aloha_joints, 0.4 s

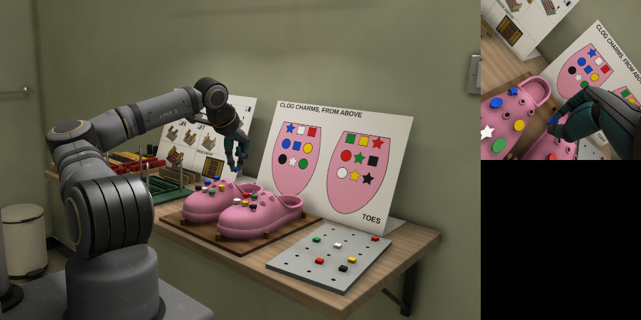R joints -81 82 -107 96 92 71 -19, 532 209 138, 0 0 -100, 100 3 0, 4, tips 13 27 105, 14 49 106, 5 38 53. Torso joints 531. Base. Camera -238 -530 420, 71 67 -24, 69 -72 3
[-1.410, 1.439, -1.865, 1.668, 1.608, 1.238, -0.334, 0.04, 0.013, 0.027, 0.105, 0.014, 0.049, 0.106, 0.005, 0.038, 0.053, 0.531, 0.000, 0.000, 0.000]

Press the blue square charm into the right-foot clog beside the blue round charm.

[-1.512, 1.511, -1.854, 1.622, 1.583, 1.211, -0.136, 0.00, 0.014, 0.037, 0.102, 0.014, 0.041, 0.103, 0.005, 0.038, 0.053, 0.532, 0.000, 0.000, 0.000]
